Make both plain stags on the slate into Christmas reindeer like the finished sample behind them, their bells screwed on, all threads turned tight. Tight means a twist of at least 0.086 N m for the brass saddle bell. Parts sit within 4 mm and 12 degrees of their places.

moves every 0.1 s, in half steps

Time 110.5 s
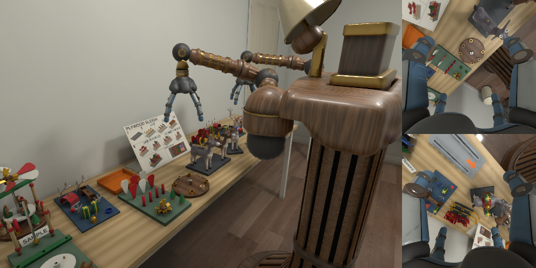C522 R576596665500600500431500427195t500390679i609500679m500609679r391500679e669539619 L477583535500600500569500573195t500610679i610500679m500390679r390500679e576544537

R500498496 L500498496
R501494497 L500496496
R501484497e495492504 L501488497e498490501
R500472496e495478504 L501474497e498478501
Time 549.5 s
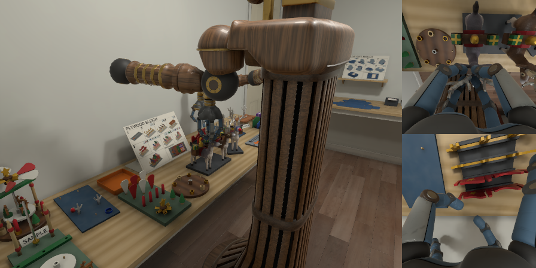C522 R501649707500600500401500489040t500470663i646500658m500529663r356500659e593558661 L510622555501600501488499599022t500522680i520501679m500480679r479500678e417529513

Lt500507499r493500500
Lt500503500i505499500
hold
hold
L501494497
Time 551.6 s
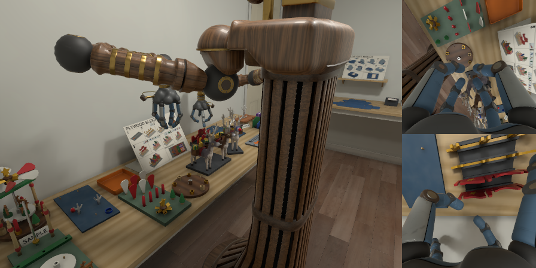C522 R501649707500600500401500489040t500470663i646500658m500529663r356500659e593558661 L455593529501600501402501520034t500527679i526500679m500473679r473500679e407508436

L403500449498436501500e524496408
L404500451499436503500e526496421
L402498452499436503500e527494429
L402498452498436501500e527494438
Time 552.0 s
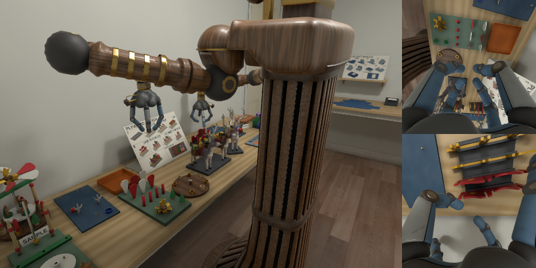C522 R501649707500600500401500489040t500470663i646500658m500529663r356500659e593558661 L433593518501600501404501470034t500527679i526500679m500473679r473500679e413507415

L404500451498438501500e525496447
L404500451499438503500e523496454
L404498451499436503500e520496462
L404498451498436501500e517498468
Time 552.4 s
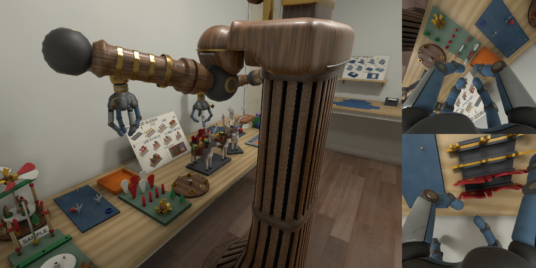C522 R501649707500600500401500489040t500470663i646500658m500529663r356500659e593558661 L411593507501600501430501429034t500527679i526500679m500473679r473500679e419506404

L404498451498436501500e514496476
L404500451499436503500e511496484
L404506453499438503500e506502489
L410520455499440503500e498512496
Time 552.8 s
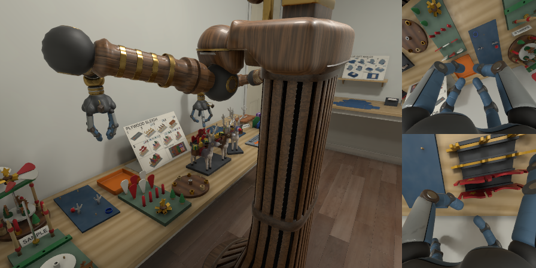C522 R501649706500600500401500489040t500470663i646500658m500529663r356500659e593558661 L392594498501600500467501406034t500527679i526500679m500473679r473500679e422506398

L424546462499450503500e492526501
L442574469501462502500e485540507
L468594482501478502500e484550507
L489604494499492503500e480558513
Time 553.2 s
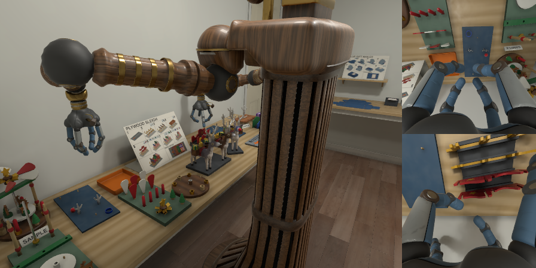C522 R501649706500600500401500489040t500470663i646500658m500529663r356500659e593558661 L376609490501600501502501400034t500527679i526500679m500473679r473500679e421514398

L500608500e478566519
L505608502e482564514
L507608501e486566513
L504606500e486568517
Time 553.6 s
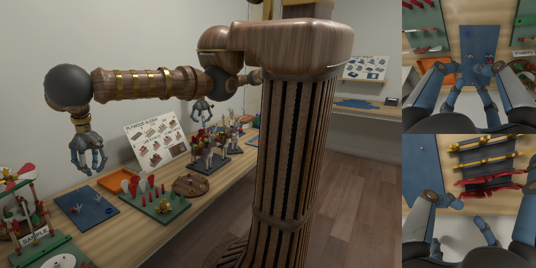C522 R501649706500600500401500489040t500470663i646500658m500529663r356500659e593559661 L375631490500600500503500400034t500527679i526500679m500473679r473500679e417528400

Re491498500 L503602501e487566519
L504596500e488562523
L504578500e494554516
L503554501e494538516
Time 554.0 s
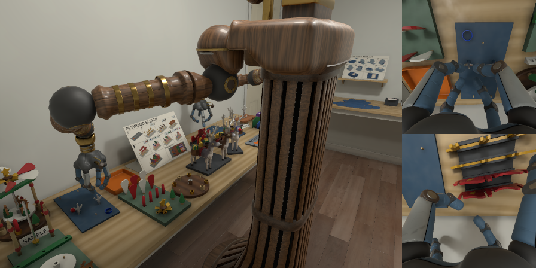C522 R501649706500600500401500489040t500470663i646500658m500529663r356500659e593558661 L375655490500600500503500400034t500527679i526500679m500473679r473500679e416541403

L502526499
L504508498
L502498499
hold
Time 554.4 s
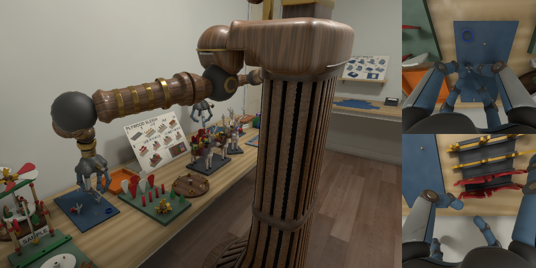C522 R501649706500600500401500489040t500470663i646500658m500529663r356500659e593558661 L375659490500600500503500400034t500527679i526500679m500473679r473500679e416543404

hold
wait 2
L503498501
hold
L503498501
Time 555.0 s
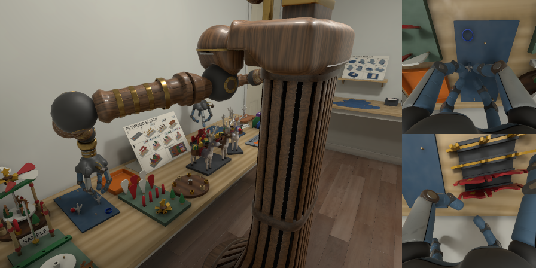C522 R501649706500600500401500489040t500470663i646500658m500529663r356500659e593558661 L375658490500600500503500400034t500527679i526500679m500473679r473500679e416543404

hold
hold
L503518497500498500500
L505538496
L503548497
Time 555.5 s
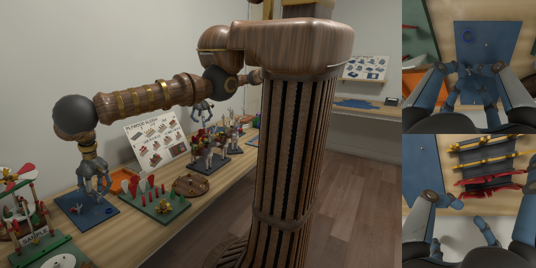C522 R501649706500600500401500489040t500470663i646500658m500529663r356500659e593558661 L376663490500600500503500400034t500527679i526500679m500473679r473500679e416546404

L501550497
L502540499e495526518
L502528499500500500500e497516512
L502512499
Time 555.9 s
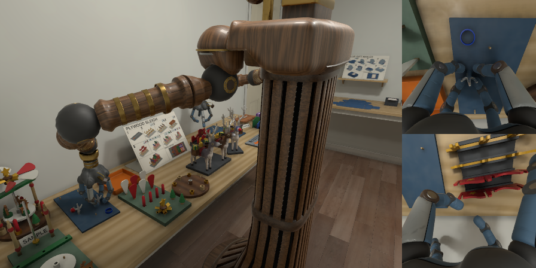C522 R501649706500600500401500489040t500470663i646500658m500529663r356500659e593558661 L376672490500600500503500400034t500527679i526500679m500473679r473500679e415552406

L502504499
hold
hold
Lt500496500i498500500m500503500r502500500
Lt500494500i495500500m500505500r505500500
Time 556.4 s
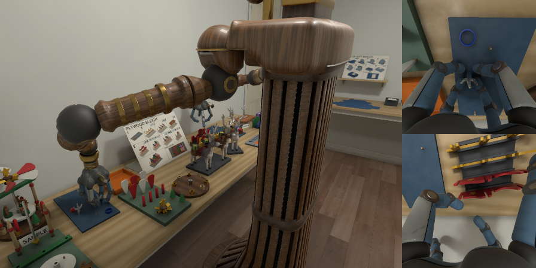C522 R501649706500600500401500489040t500470663i646500658m500529663r356500659e593558661 L376673490500600500503500400031t500525679i526500679m500474679r474500679e415552407

Lt500494499m500505500
Lt500494500i495500500m500505500r505500500
Lt500494500i495500500m500505500r505500500
Lt500495500i495500500m500505500r505500500
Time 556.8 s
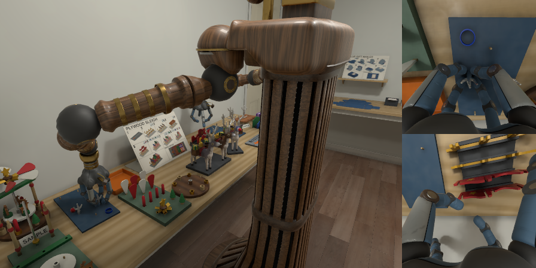C522 R501649706500600500401500489040t500470663i646500658m500529663r356500659e593558661 L376673490500600500503500400017t500517679i520500679m500480679r480500679e415552407

Lt500494500i495500500m500506500r505500500
Lt500494500i495500500m500506500r505500500
Lt500498500i494500500m500506500r505500500
Lt500500499i494500500m500507499r506500500
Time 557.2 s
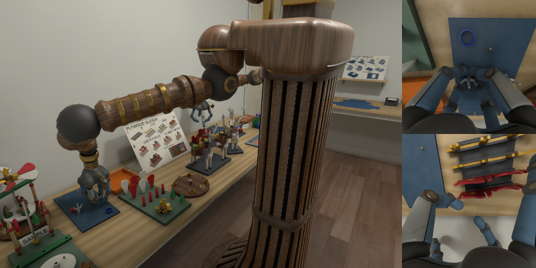C522 R501649706500600500401500489040t500470663i646500658m500529663r356500659e593558661 L376672490500600500503500400009t500514680i514500680m500485680r485500680e415552407

Li494500500m500501499r501500500
Lt500493497i495500497m500506497r505500497
Lt500490496i492500494m500509495r509499494
hold
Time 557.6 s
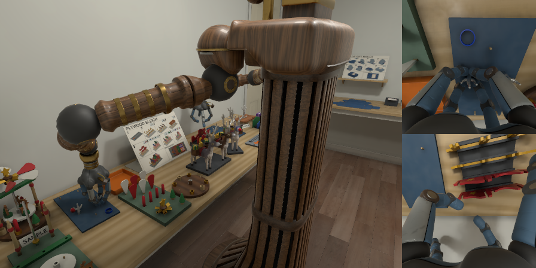C522 R501649706500600500401500489040t500470663i646500658m500529663r356500659e593558661 L376672490500600500503500400007t500513680i513500679m500486680r486500679e415552407

L502500499t500493497
Lm500509495r508500496
L502496499
L502482499
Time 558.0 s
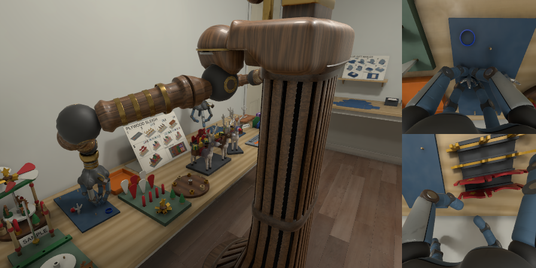C522 R501649706500600500401500489040t500470663i646500658m500529663r356500659e593558661 L376672490500600500503500400007t500513680i513500679m500486680r486500679e415552406

L502462499
L502436499
L502414499e497448493
L504400498e500438489
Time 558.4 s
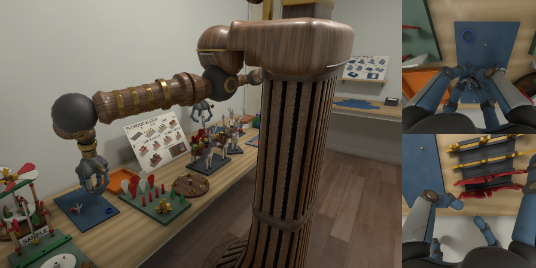C522 R501649706500600500401500489040t500470663i646500658m500529663r356500659e593558661 L376657490500600500503500400007t500512680i513500679m501486680r486499679e416544404

Re491500500 L508394503i493499496m498509495r508502495e500436491
Re491502500 L525398511e500438496
L545408522e499446503
L567428536500498500500e496456511
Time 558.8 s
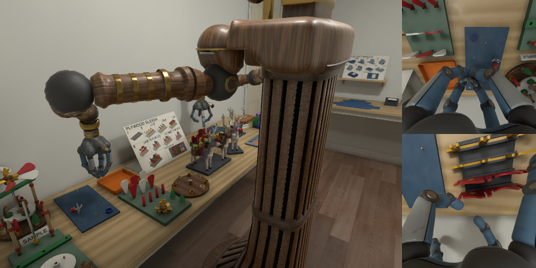C522 R501649706500600500401500489040t500470663i646500658m500529663r356500659e593558661 L383635493499600500504500400007t500512680i513500679m500486679r486500679e417530401

L583450544
L592466549499498498500
L595472551e481486537
L597476551
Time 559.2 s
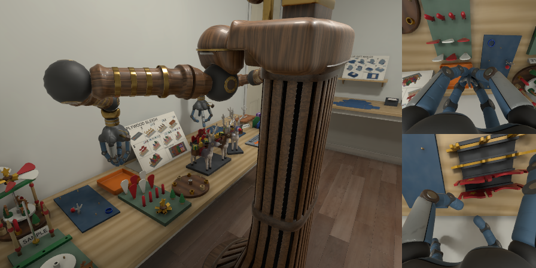C522 R501649707500600500401500489040t500470663i646500658m500529663r356500659e593558661 L403628505499600500505500400007t500512680i513500679m500486679r486500679e415524405

L597476551498498501500
L595476551e474494560
L595476550e475492562
L596476549e476496568
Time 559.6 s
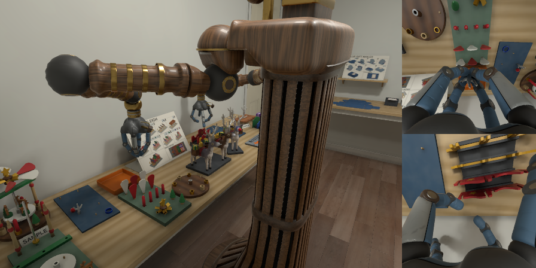C522 R501649707500600500401500489040t500470663i646500658m500529663r356500659e593558661 L421623515498600499506499400007t500512680i513500679m500486679r486500679e410521417

L596476549499498498500e474498575
L595476550e475500581
L595476550e478498593
L595474550500498500500
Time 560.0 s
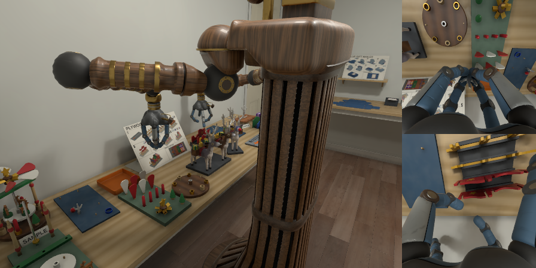C522 R501649707500600500401500489040t500470663i646500658m500529663r356500659e593558661 L445617527498600498507498400007t500512680i513500679m500486679r486500679e405520435

L595474550t500493496i493498496r508503496
L596476549e492498609
L594476548500500500500
L594476548500498500500
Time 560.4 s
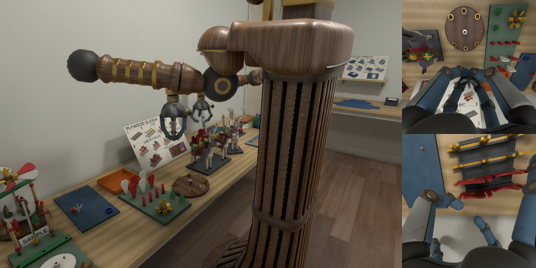C522 R501649707500600500401500489040t500470663i646500658m500529663r356500659e593558661 L466612539497600497509498400007t500512679i513499679m500486679r486501679e403519459

L595476550499498498500
L594476548i493500496r508500496e519496621
L594474548500498500500e525490618
L594476548e536490620
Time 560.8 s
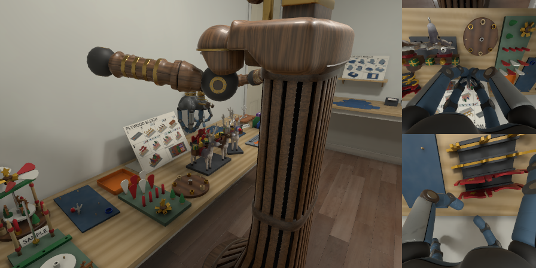C522 R501649707500600500401500489040t500470663i646500658m500529663r356500659e593558661 L487607550497600497510497401007t500512679i513500679m500486680r486501679e407517487

L596476547
L594474548
L591476547499498498500e552496602
L590476545500498500500e559490598
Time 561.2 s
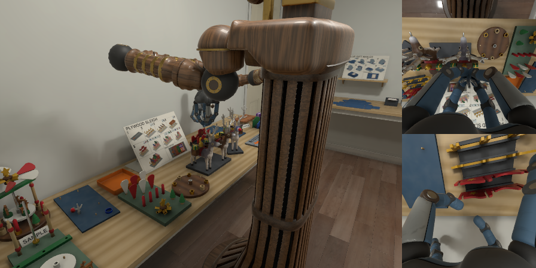C522 R501649707500600500401500489040t500470663i646500658m500529663r356500659e593558661 L507602562497600496511496401007t500512679i513500679m500486680r486501679e418515513

L584478541e558492586
L564490530e542502560
L541502519e528508538
L519504507
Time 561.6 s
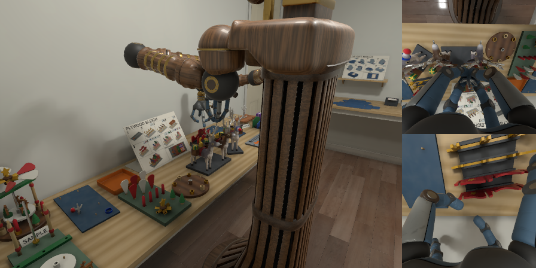C522 R502649707500600500401500489040t500470663i646500658m500529663r356500659e593558661 L520600569496600496511496401007t500512679i513500679m500486680r486501679e429514528

hold
L500500496
hold
L501498497500498500500
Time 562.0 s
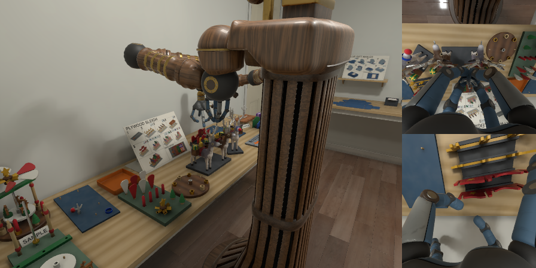C522 R501649707500600500401500489040t500470663i646500658m500529663r356500659e593558661 L520600568497600496512497401007t500512679i513500679m500486680r486501679e429514528

L501498497r508499496
L501500497500500500500
L501500497500500500500
L500500496500490500500
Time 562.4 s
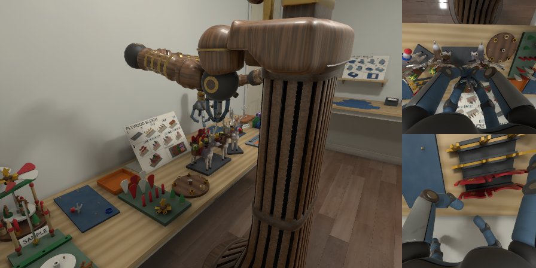C522 R501649707500600500401500489040t500470663i646500658m500529663r356500659e593558661 L520600569497600496513496401007t500512679i513500679m500486680r486500679e429514529

L502500495498478501500
L505500496499474503500
L503500497501476502500
L501502497500486500500
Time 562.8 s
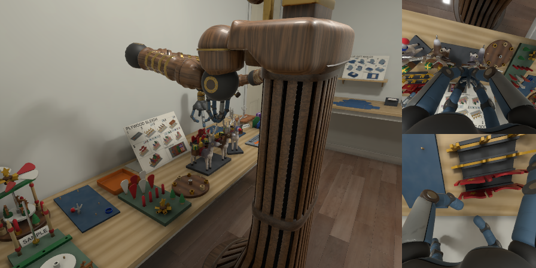C522 R501649707500600500401500489040t500470663i646500658m500529663r356500659e593558661 L521601568496600494531496405007t500512679i513500679m500486680r486500679e430514529

L500504496500496500500
L500506496
L501504497
L501504497
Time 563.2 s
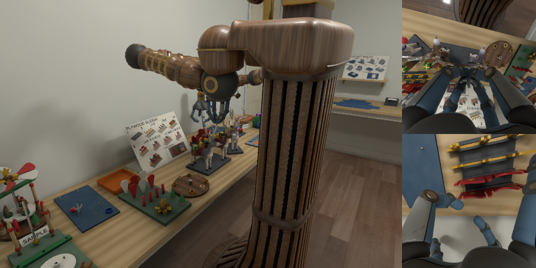C522 R501649707500600500401500489040t500470663i646500658m500529663r356500659e593558661 L521602568496600494531496405007t500512679i513500679m500486680r486500679e430515529

L501504497
L500504496
L500504496
L498506496
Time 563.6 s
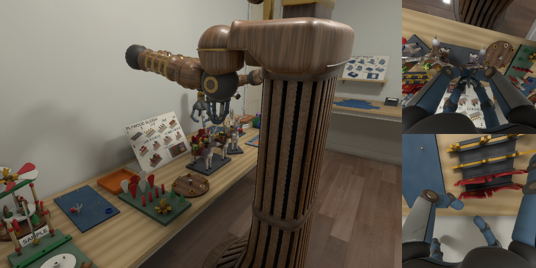C522 R501649707500600500401500489040t500470663i646500658m500529663r356500659e593558661 L521603568496600494531496405007t500512679i513500679m500486680r486500679e430516530

L498506496
L500506496
L500506496
L500504496
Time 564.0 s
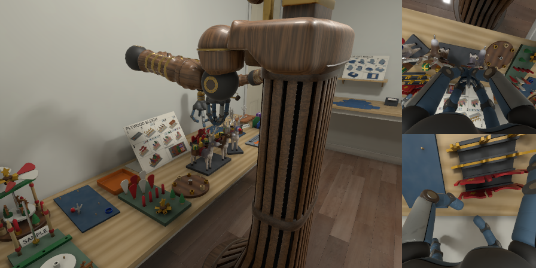C522 R501649707500600500401500489040t500470663i646500658m500529663r356500659e593558661 L520605568496600494531496405007t500512679i513500679m500486680r486500679e430517530

hold
hold
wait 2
L500500496e499494498
L499500494e499496498
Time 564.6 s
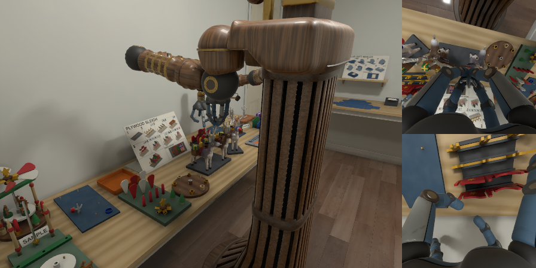C522 R501649707500600500401500489040t500470663i646500658m500529663r356500659e593558661 L520605568496600494531496405007t500512679i513500679m500486680r486500679e430516530

hold
hold
Lt500495497m498510494
hold
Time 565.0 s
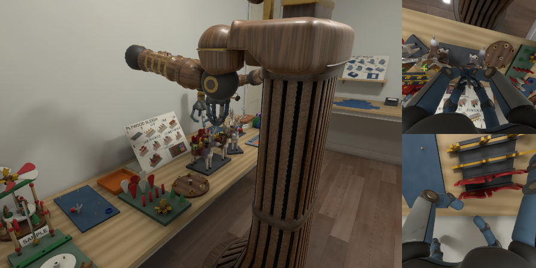C522 R501649707500600500401500489040t500470663i646500658m500529663r356500659e593558661 L520605568496600494531496405007t500512679i513500679m500486679r486500679e430516529

Lt500497499i497500499m499505498r504500498
Lt500499500i500499500m500500501r500499500
Lt500501500i501500500m500499500r499500500
Lt500502500i501500500m500499500r498500500
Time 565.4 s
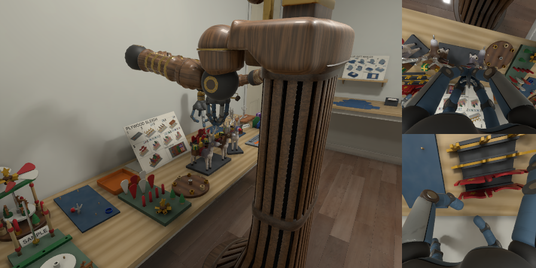C522 R501649707500600500401500489040t500470663i646500658m500529663r356500659e593558661 L520605568496600494531496405009t500513680i515500679m500484680r485500679e430516529

Lt500502499i502500499m500498499r498500499
Lt500503500i503500500m500497500r497500500
Lt500509500i508500500m500492499r492500500
Lt500513500i513500500m500488499r487500500
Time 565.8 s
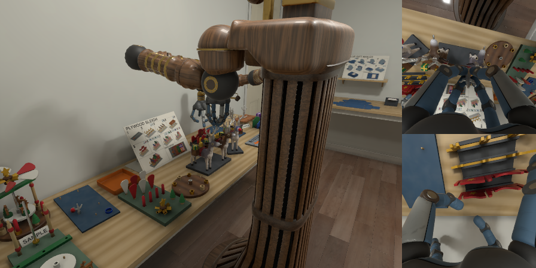C522 R501649707500600500401500489040t500470663i646500658m500529663r356500659e593558661 L520605567496600494531496405017t500517679i518500679m500481680r482500679e430516529

L501498497t500512499i512500500
hold
Lt500503500
hold
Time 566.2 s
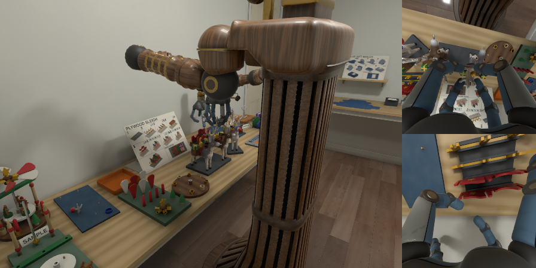C522 R501649707500600500401500489040t500470663i646500658m500529663r356500659e593558661 L520605568496600494531496405039t500529679i529500679m500471679r471500679e430516529

hold
hold
L501484497
L501460497
L492438493
